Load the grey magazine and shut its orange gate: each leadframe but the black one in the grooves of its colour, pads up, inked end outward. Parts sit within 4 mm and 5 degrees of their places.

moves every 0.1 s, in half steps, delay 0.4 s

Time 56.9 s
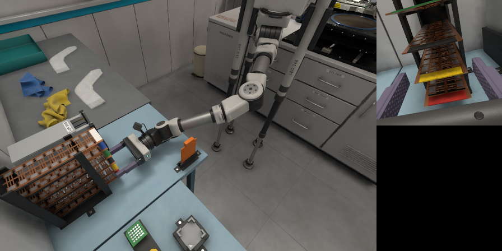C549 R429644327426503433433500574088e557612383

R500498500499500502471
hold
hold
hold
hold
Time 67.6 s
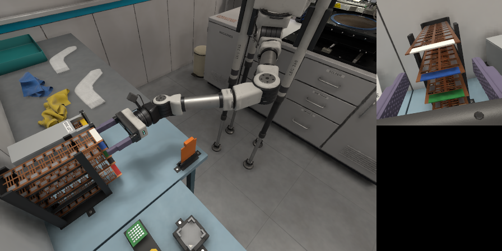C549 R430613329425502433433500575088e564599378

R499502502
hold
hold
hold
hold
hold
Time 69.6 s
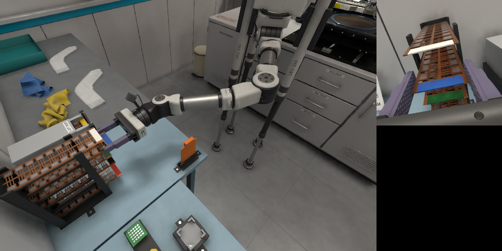C549 R432613331426503433433500574066e563598378

R575494569e565504497
R564496560e552500499
R550502560499500502500
R540508569
R531512580
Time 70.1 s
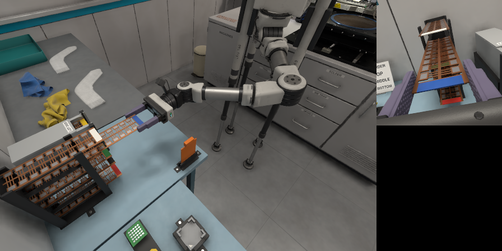C549 R454612351426503433433500574065e584597374

R524520592
R504534594500504500500
R476546586500506500500
R454556577499508502500
R442562573499510502500
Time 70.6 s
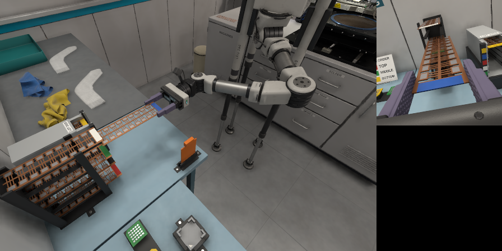C549 R466614369426503433433500574065e593600375

R439558566498508499500
R438544561498506499500
R445528549
R456516534
R474508519
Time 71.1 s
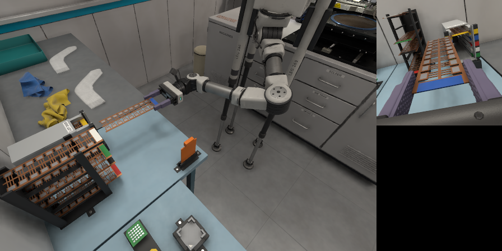C549 R457627390422502438438500578065e579610377

R490504508
hold
R500500500
hold
hold
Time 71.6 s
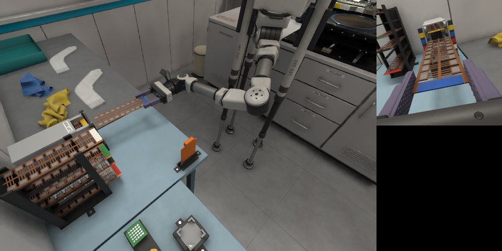C549 R446633400421502439439501579065e564617382

R500498500
hold
R501498498
hold
R500498500
hold
R498498499
R492500490
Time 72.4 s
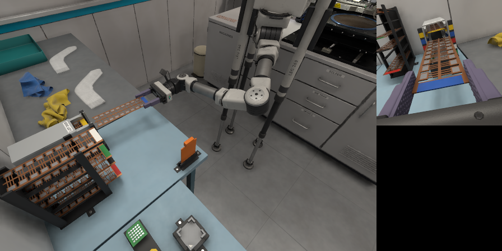C549 R446633400420502439439501580065e564617382

R484500481
R479500480
R480500486e489494503
Re493492500
hold
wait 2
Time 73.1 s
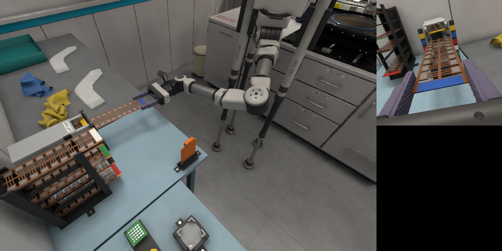C549 R443633397421502439439501580065e563616382

R502500497
R504500493
R499498490
R488498488
R472500485500494500500
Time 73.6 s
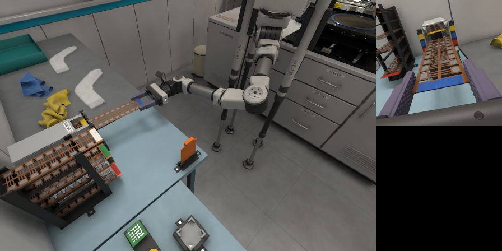C549 R441633396420502439439501580065e562615382

R455500482500488500500
R437498469502486501500
R425498455499488502500
R420498440
R419498433500498500500
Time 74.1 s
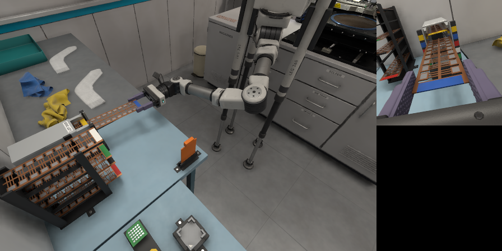C549 R437633393421503438438501579065e561615383

R421498429
R428498433
R443498447
R460498462
R479500480
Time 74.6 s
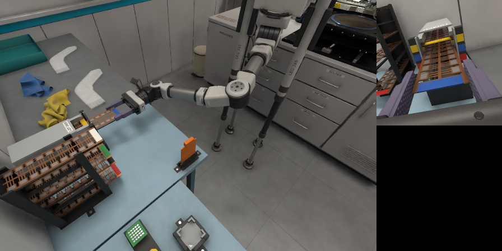C549 R417633379426502433433500574065e546614389

hold
R500500500
hold
R500500500500500500523
hold
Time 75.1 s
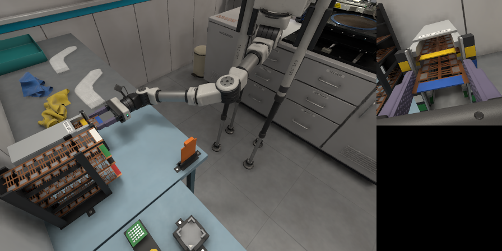C549 R406633369426503433433500574065e537612395

R500498500
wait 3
R502502504e501496498
R514502515e510496492
R529500525
R541500525
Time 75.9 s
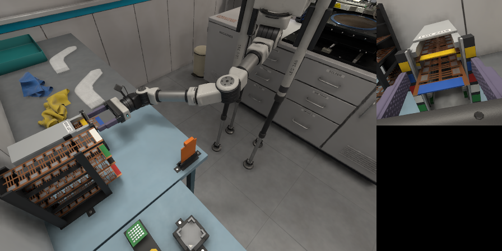C549 R406633369426503433433500574088e537612395

R545502518
R542502493
R533502469
R510502457
R484504457
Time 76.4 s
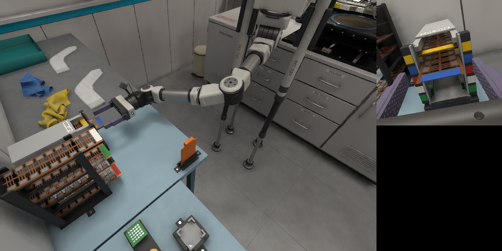C549 R411633373426503433433500574088e541612392

R462502458
R456500457
R464498467
R478500478
R490500489
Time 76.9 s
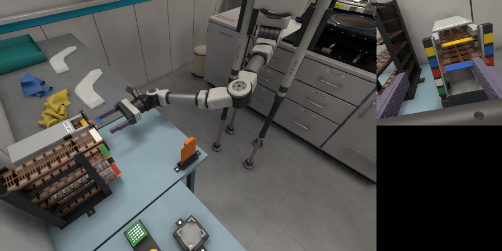C549 R416634366426503433433500574088e546613388

hold
hold
hold
R512500512
R524502519e520498486
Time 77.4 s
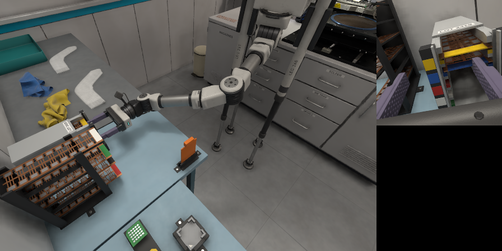C549 R408634359426502433433500574088e540612392

R536508517e530500481
R545514504
R550526479
R552538452
R558546435503500499500
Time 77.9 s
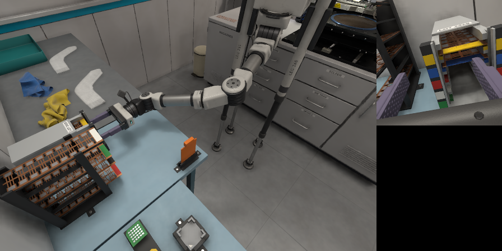C549 R412634361426503433433500574088e542612391

R563550430
R566550430501500498500
R559548433501500498500
R538536437501500498500
R512528442
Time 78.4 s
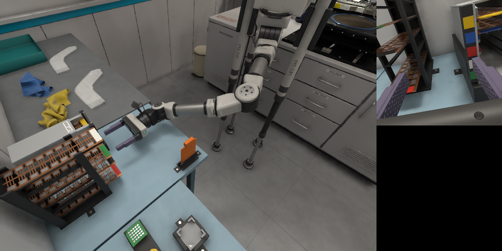C549 R426643351426503433433499574088e555616385

R480514444e469494509
R458506449
R457500460
R468500471
R483498485
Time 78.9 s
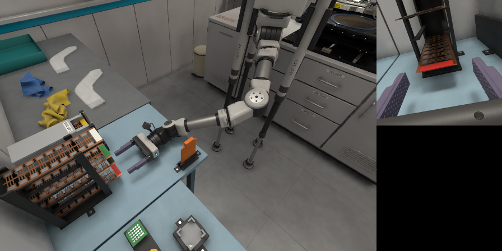C549 R435653334426504433433500574088e564620383

hold
hold
hold
R500500500501500498471
hold
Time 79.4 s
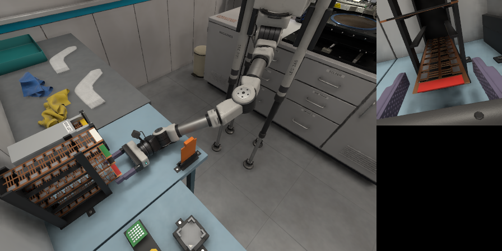C549 R427653326426504433433500574088e553619387

R500500500500500500500
hold
hold
hold
R502500501
R510498511
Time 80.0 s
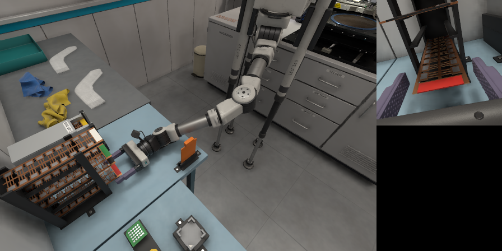C549 R427653326426505433433500574083e553619387

R523496523
R545494541500500500490
R564494557
R574496568
R578496573e581504481
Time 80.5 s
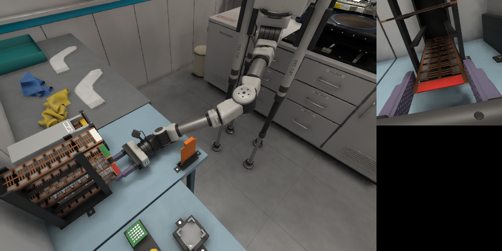C549 R428653327426505433433500574066e554619387

R579496574e580506487
R579496571e575506492
R568498565e565508497
R558496558e554508500
R545494560e538508502
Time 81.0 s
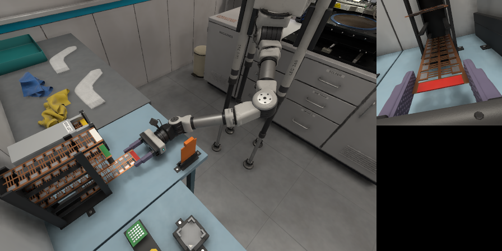C549 R444652342426506433433500574065e574620381

R535490566499500502500e526508504
R530486579e516510505
R522482591499502502500e507510504
R498474592499504502500
R472468588499508502500
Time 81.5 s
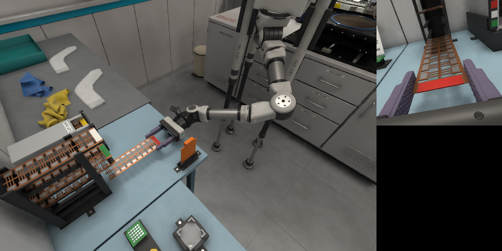C549 R462651359426506433433500574065e590621380

R448464583499510502500
R436464576498510499500
R432468566497508501500
R438476556
R452486541
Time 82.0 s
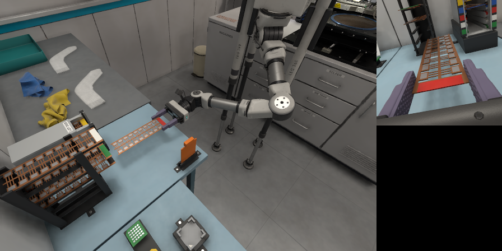C549 R464645382424505435435500576065e588623381

R466492526
R481496512
hold
hold
hold
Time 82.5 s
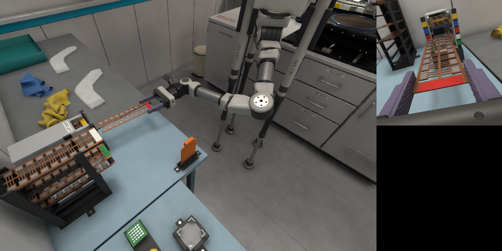C549 R448639398421505439439500580065e569624384

R490500489
R482502480
R479502480
R481500489
R489500496
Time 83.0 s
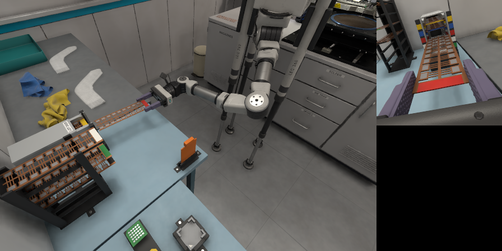C549 R446638400420504440440500580065e567625384

hold
hold
hold
R505498496
R505498491
